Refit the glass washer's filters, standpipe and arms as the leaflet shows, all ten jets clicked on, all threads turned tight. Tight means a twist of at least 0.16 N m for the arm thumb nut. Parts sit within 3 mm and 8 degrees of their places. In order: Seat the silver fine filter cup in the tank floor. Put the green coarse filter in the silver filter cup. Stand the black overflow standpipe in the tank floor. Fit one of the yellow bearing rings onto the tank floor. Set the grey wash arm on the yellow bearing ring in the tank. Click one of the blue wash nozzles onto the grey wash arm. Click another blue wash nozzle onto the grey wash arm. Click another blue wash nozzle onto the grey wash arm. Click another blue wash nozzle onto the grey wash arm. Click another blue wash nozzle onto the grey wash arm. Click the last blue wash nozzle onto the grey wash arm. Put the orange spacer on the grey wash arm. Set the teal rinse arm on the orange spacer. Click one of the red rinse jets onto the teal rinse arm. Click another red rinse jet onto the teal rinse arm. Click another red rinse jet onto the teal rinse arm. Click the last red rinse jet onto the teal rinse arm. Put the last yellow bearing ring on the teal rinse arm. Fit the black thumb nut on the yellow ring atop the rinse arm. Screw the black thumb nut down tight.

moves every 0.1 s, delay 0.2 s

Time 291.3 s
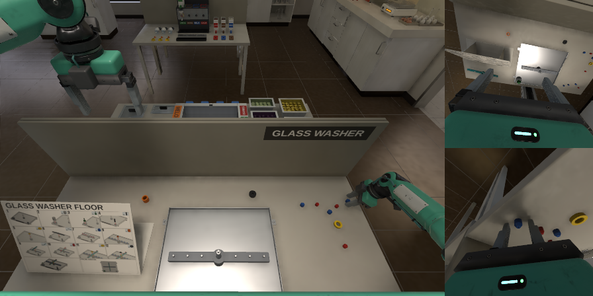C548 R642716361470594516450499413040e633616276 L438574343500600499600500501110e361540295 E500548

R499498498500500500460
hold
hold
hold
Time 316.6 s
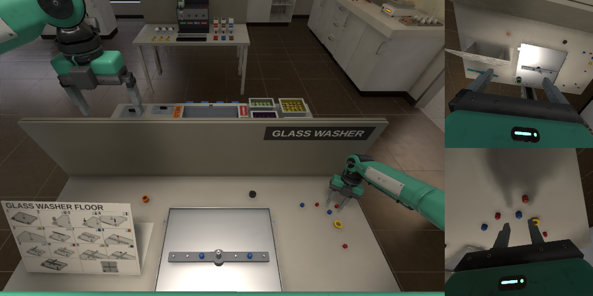C548 R619706350483594469587500451040e634606286 L438574343500600499600500501110e361540296 E500548

R496519492
R497515494
R498508497
hold
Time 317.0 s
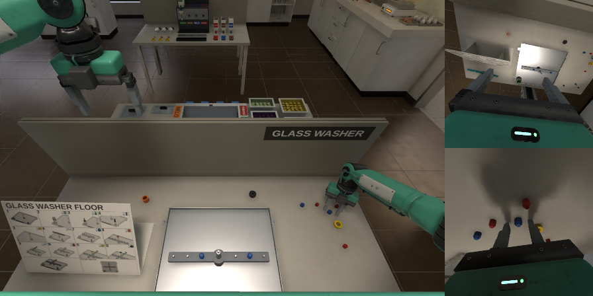C548 R618716346483594469587500451040e630611286 L438574343500600499600500501110e361540295 E500548

hold
R500498498500500500460
hold
hold
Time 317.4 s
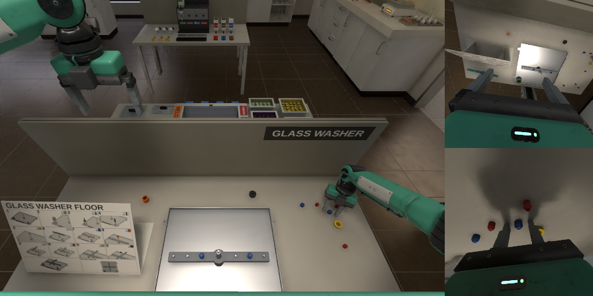C548 R618717346483594469587500451038e630612286 L438574343500600499600500501110e361540295 E500548

hold
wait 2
R499493499
R497487498
R488484494
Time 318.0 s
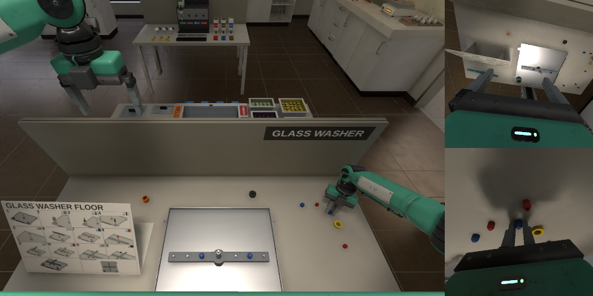C548 R618716346483594469587500451016e630611286 L438574343500600499600500501110e361540295 E500548

R476483489500498500500
R464481483500497500500
R456480480500497500500
R453480479500497501500
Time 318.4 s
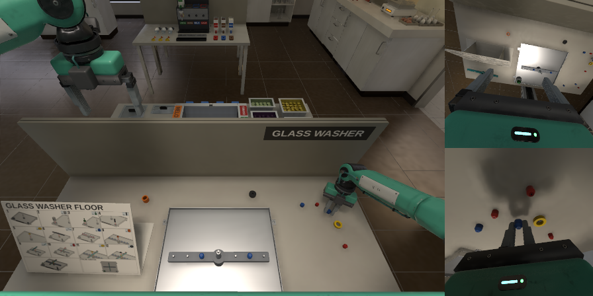C548 R612710344484594469588499452016e635608283 L438574343500600499600500501110e361540295 E500548

R451480478500497501500
R452481478500497500500
R451483479499496500500
R451484479499496501500
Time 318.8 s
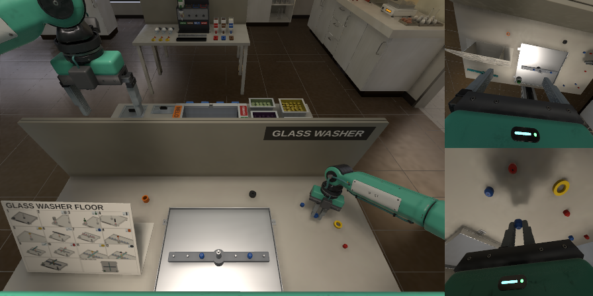C548 R592702335485594469590500456016e639605279 L438574343500600499600500501110e361540296 E500548

R450484479500497501500
R450485478500497500500
R451486478500496500500
R451488478499496500500
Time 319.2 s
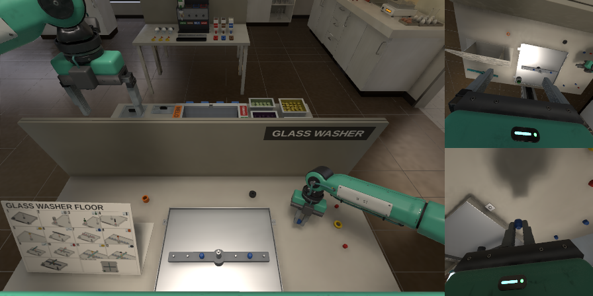C548 R571695326487594468592500461016e637607280 L438574343500600499600500501110e361540296 E500548

R450490478499497500500
R449492478500497501500
R450493477500497501500
R450497477500497500500
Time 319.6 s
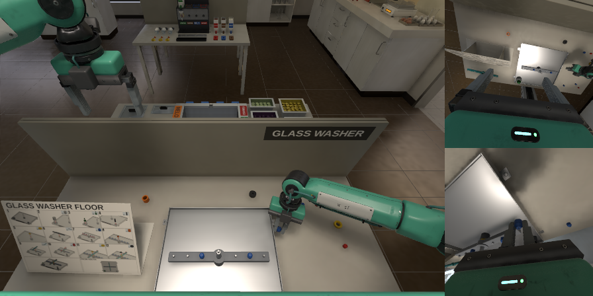C548 R549690317489594467594499466016e630612286 L438574343500600499600500501110e361540296 E500548

R451500477500496500500
R453505477500496500500
R458509479500497500500
R471513485500498501500
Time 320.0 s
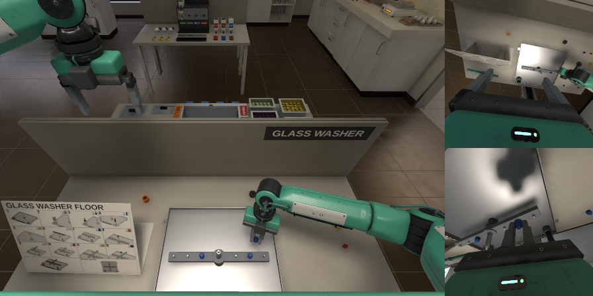C548 R527688307491594467596499471016e617620291 L438574343500600499600500501110e361540296 E500548

R484514492500499501500
R494509496
hold
hold
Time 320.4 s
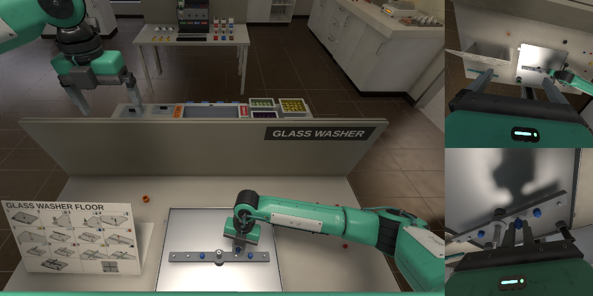C548 R513694300491594466597500474016e606627293 L438574343500600499600500501110e362540296 E500548

hold
hold
hold
hold
R502499499
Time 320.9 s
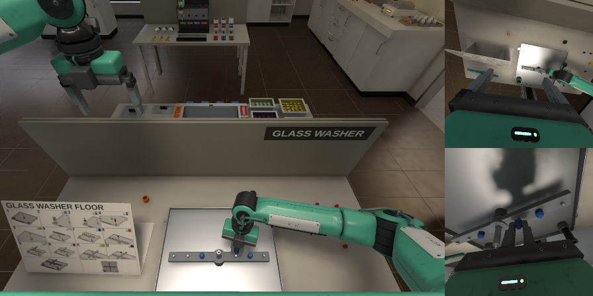C548 R513694300491594466597500474016e606627293 L438574343500600499600500501110e361540296 E500548

hold
hold
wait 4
R499501494
R498503489
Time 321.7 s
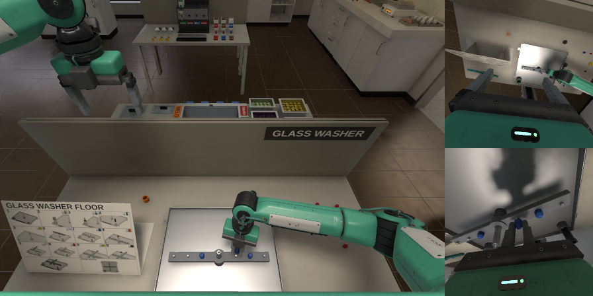C548 R513694300491594466597500474016e606627293 L438574343500600499600500501110e361540296 E500548

R499507491
R500509497
R501509499500500501500
R501507499501500502500
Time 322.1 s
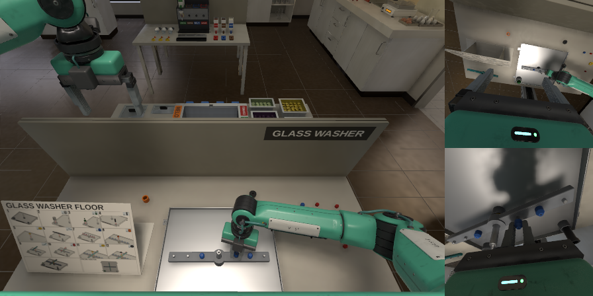C548 R512697297491594466597500474016e605628292 L438574343500600499600500501110e361540296 E500548

R501507499501500504500
R501510498500500504500
R501515497500500503500
R501519497500500502500
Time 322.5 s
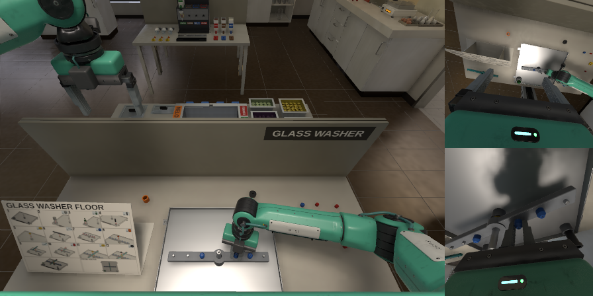C548 R512698298488594467597503475016e607628291 L438574343500600499600500501110e361540296 E500548

R501518497500500501500
R501514497
R501508497500500499500
R501501498500500497500
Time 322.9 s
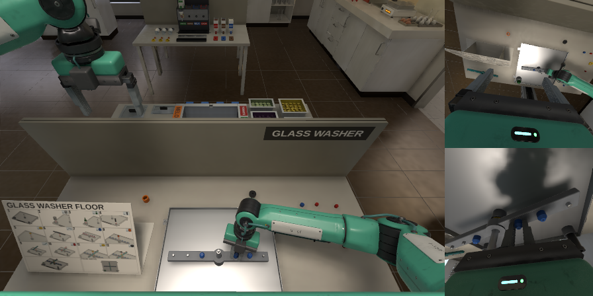C548 R512700298485593466596507475016e607629291 L438575343500600499600500501110e361540297 E500548

R501498498500500495500
R501497498500500494500
R500495498501500493500
R500495498501500494500
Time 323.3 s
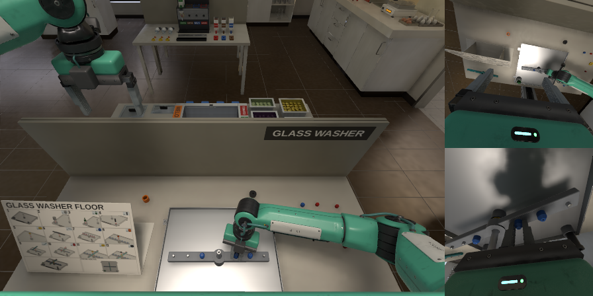C548 R512699297488593466597503474016e607628291 L438574343500600499600500501110e362540296 E500548

R500497499500500497500
hold
hold
R501501499500500503500
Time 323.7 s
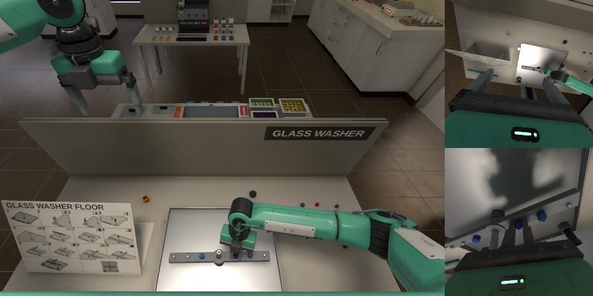C548 R512698297496594466597495474016e603628293 L438574343500600499600500500110e362540296 E500548

R502503499500500505519
hold
hold
hold
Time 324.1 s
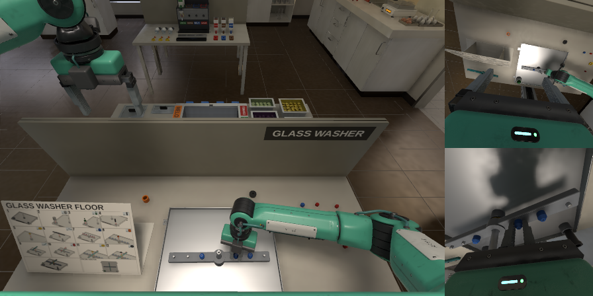C548 R512699297492594466597499475027e605628292 L438574343500600499600500501110e361540296 E500548

hold
hold
hold
hold
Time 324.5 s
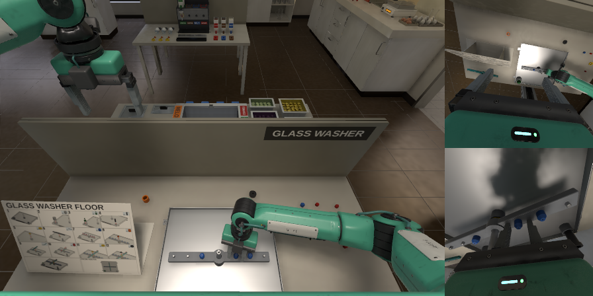C548 R512699297492594466597499474035e605628292 L438574343500600499600500501110e361540296 E500548

hold
hold
hold
hold
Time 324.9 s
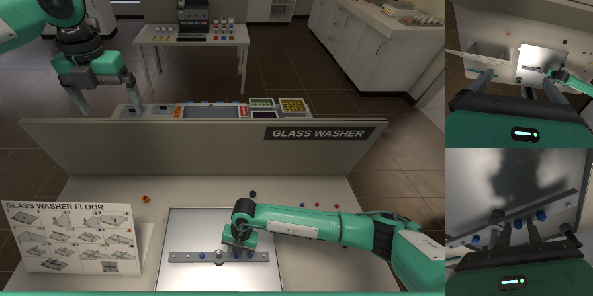C548 R512699297492594466597499474035e605628292 L438574343500600499600500501110e361540296 E500548

hold
hold
R500490499
R502481498500500500505
R512479497
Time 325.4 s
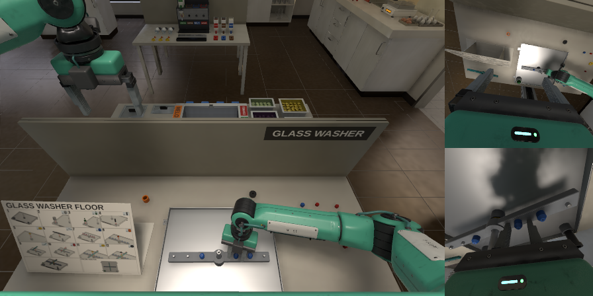C548 R512699297492594466597499474035e605628292 L438574343500600499600500501110e361540296 E500548

R524481494500502500500
R536483491500503501500
R545486488500503501500
R549491487500503500500
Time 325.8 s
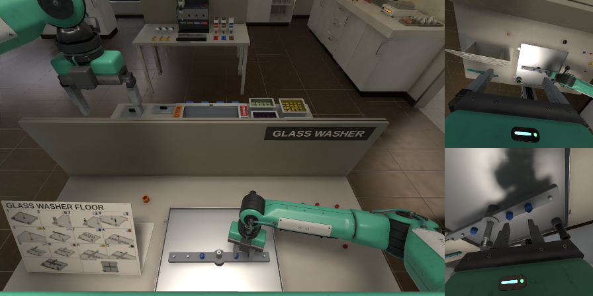C548 R519690296491594467596500473040e612625291 L438574343500600499600500501110e362540295 E500548

R550495487500503500500
R551498488500503500500
R551501488500504500500
R551503487500504499500
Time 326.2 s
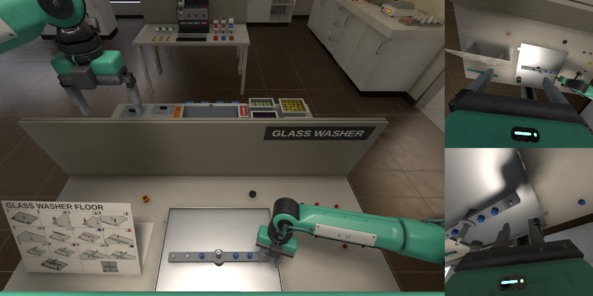C548 R544687290488594467595500468040e635612278 L438574343500600499600500501110e361540296 E500548

R551505487500503499500
R550507488500503500500
R550507488500503500500
R550508488500503500500
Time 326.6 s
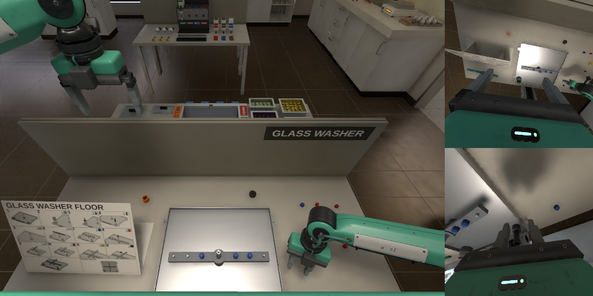C548 R563688286487594468593500463040e646603268 L438574343500600499600500501110e361540296 E500548

R550509488500504500500
R549510487500504500500
R549510487500503500500
R549511488500503500500
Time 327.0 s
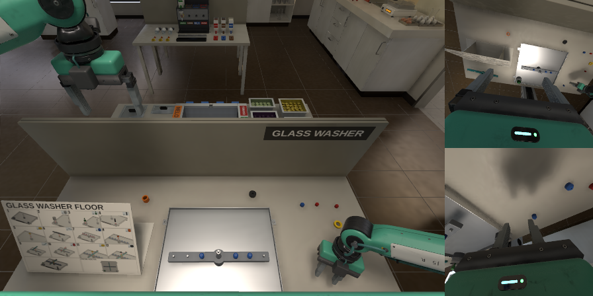C548 R585692281485594469591500458040e656590255 L438574343500600499600500501110e361540296 E500548

R549512488500504499500
R548512489500503499500
R544512489500503500500
R533512492
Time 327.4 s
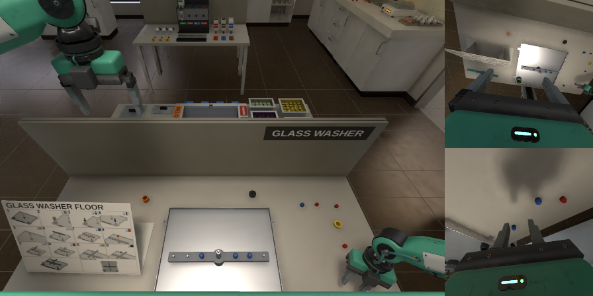C548 R607698276484594469588500453040e660579247 L438574343500600499600500501110e361540296 E500548

R522511494500502499500
R510506497
R502501498500500500500
hold
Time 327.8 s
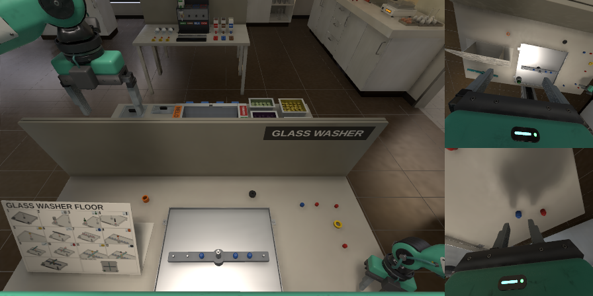C548 R621703273483594470587500450040e661576245 L438574343500600499600500501110e361540296 E500548

hold
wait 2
R498500499
hold
R498499499
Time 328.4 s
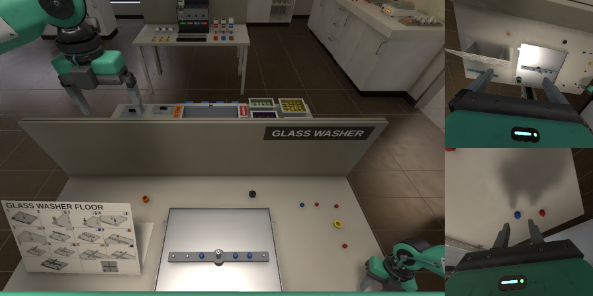C548 R621703273483594470587500450040e661576244 L438574343500600499600500500110e361540296 E500548

hold
hold
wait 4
R498507497
R496515494
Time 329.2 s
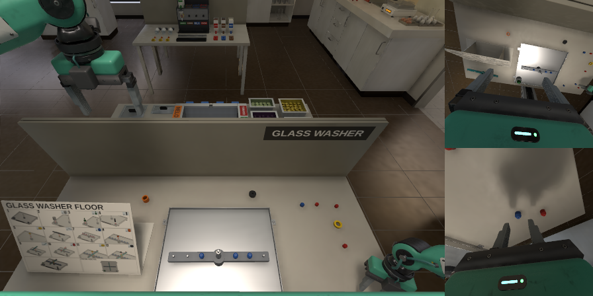C548 R620703273483594470587500450040e661576245 L438574343500600499600500501110e361540296 E500548

R494520492
R494522492
R495520493
R497515494
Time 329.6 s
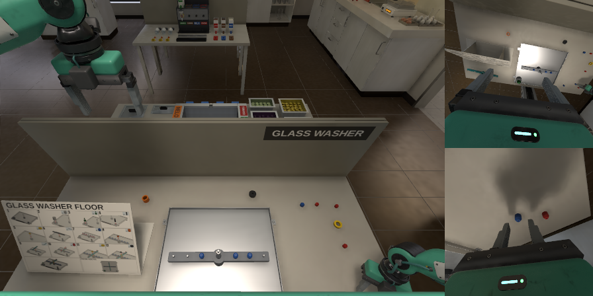C548 R619709271483594470587500450040e660580246 L438574343500600499600500501110e361540296 E500548

R498507496
hold
hold
R500499500500500500460
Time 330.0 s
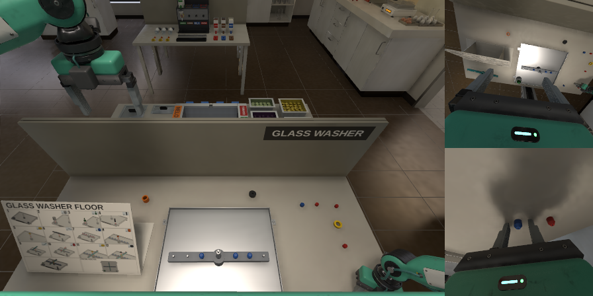C548 R618716269483594470587500450040e658586247 L438574343500600499600500501110e361540296 E500548

hold
hold
R499499499
hold
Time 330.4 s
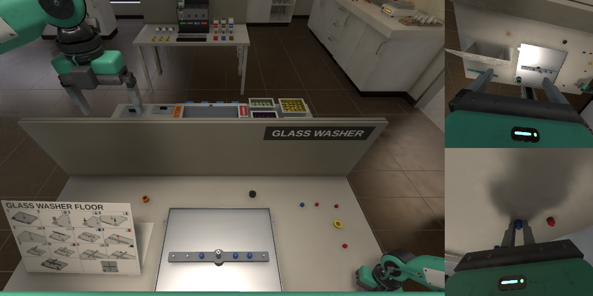C548 R618716269483594469587500450016e658586247 L438574343500600499600500501110e361540296 E500548

hold
R499493499
R497487500
R488484504
R477481508
